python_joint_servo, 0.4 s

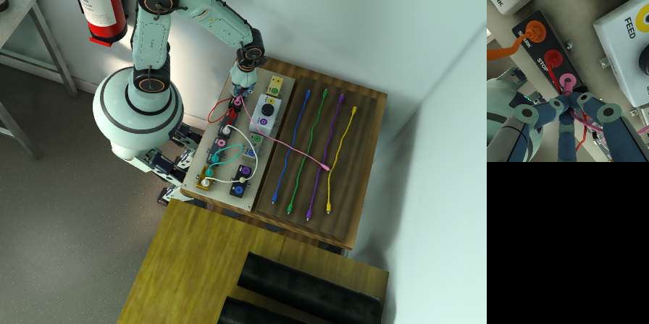R joints -22 -7 136 -8 46 88, 240 93 890, -7 -5 -100, 50 -87 1, 0, tips 0 -6 148, 8 3 149, -7 2 149. Torso joints 158. Base. Camera 436 -778 2196, -7 43 -90, 95 31 8
arm.servo_j([-0.386, -0.128, 2.369, -0.136, 0.809, 1.534])
arm.gripper.move(0.000)
arm.move_thumb(0.000, -0.006, 0.148)
arm.move_index(0.008, 0.003, 0.149)
arm.move_middle(-0.007, 0.002, 0.149)
torso.move(0.158)
base.move(0.000, 0.000, 0.000)

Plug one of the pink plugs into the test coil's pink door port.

arm.servo_j([-0.378, -0.114, 2.388, -0.138, 0.775, 1.531])
arm.gripper.move(0.003)
arm.move_thumb(0.000, 0.006, 0.142)
arm.move_index(-0.009, -0.006, 0.139)
arm.move_middle(0.011, -0.006, 0.139)
